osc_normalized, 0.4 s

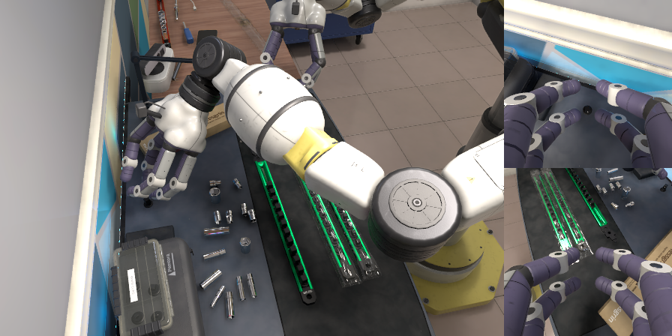R 643 40 124, 6 65 -76, 100 -9 0, 26, tips 29 -26 235, 29 26 235, -29 26 235, -29 -26 234. L 981 367 80, 56 39 -73, 57 -82 -1, 25, tips 29 26 235, 29 -25 234, -29 -25 234, -29 26 234. Camera 664 918 784, 7 -66 -75, -100 -8 -2

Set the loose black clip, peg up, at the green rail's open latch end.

[0.000, 0.000, 0.000, 0.000, 0.000, 0.000, 0.74, 0.000, 0.000, 0.000, 0.000, 0.000, 0.000, 0.000, 0.000, 0.000, 0.000, 0.000, 0.000, 0.076, 0.059, -0.146, 0.000, -0.008, 0.010, 0.74, 0.000, 0.000, 0.000, 0.000, 0.000, 0.000, 0.000, 0.000, 0.000, 0.000, 0.000, 0.000]
